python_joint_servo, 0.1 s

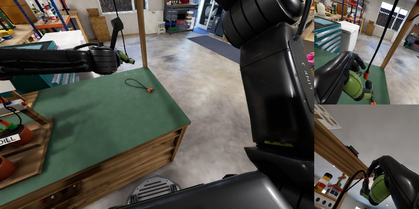R joints 123 8 -75 52 -3 -43 78, 656 -48 734, 100 0 0, 0 0 100, 2, tips 19 33 107, 20 57 108, 6 45 62, -10 43 56, -22 42 51. L joints 117 26 -109 105 41 -64 155, 607 13 272, 58 -59 -57, -77 -63 -13, 20, tips 17 -22 107, 17 -71 108, 6 -43 74, -10 -40 66, -21 -39 59. Torso joints 375. Base. Camera 101 -17 492, 65 -14 -74, -21 -98 0
right.servo_j([2.154, 0.145, -1.318, 0.915, -0.044, -0.755, 1.353])
right.gripper.move(0.002)
right.move_thumb(0.019, 0.033, 0.107)
right.move_index(0.020, 0.057, 0.108)
right.move_middle(0.006, 0.045, 0.062)
right.move_ring(-0.010, 0.043, 0.056)
right.move_little(-0.022, 0.042, 0.051)
left.servo_j([2.050, 0.447, -1.910, 1.832, 0.718, -1.122, 2.702])
left.gripper.move(0.020)
left.move_thumb(0.017, -0.022, 0.107)
left.move_index(0.017, -0.071, 0.108)
left.move_middle(0.006, -0.043, 0.074)
left.move_ring(-0.010, -0.040, 0.066)
left.move_little(-0.021, -0.039, 0.059)
torso.move(0.375)
base.move(0.000, 0.000, 0.000)

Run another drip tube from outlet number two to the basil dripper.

right.gripper.move(0.000)
right.move_thumb(0.020, 0.040, 0.103)
right.move_index(0.020, 0.048, 0.104)
right.move_little(-0.022, 0.042, 0.050)
left.servo_j([2.049, 0.447, -1.910, 1.835, 0.712, -1.123, 2.706])
left.move_index(0.017, -0.072, 0.108)
left.move_ring(-0.010, -0.041, 0.065)
